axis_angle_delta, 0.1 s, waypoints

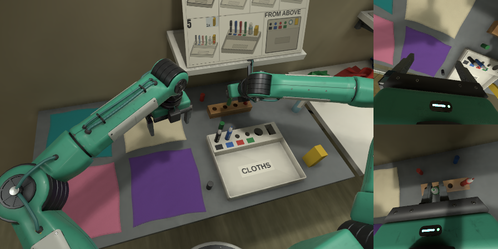R 685 -301 945, 61 -10 -79, -17 -99 -1, 17. L 591 10 1008, 0 0 -100, 0 -100 0, 110. Base. Camera 220 166 1601, 49 -29 -82, -43 -90 6

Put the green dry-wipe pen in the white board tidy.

right position: -9.4 -1.2 0.7; rotation: 0.57 0.22 -0.79 0.7; gripper: 0.0
left position: 0.0 0.0 0.0; rotation: -0.47 -0.88 -0.03 0.1
base: 0.0 0.0 0.0
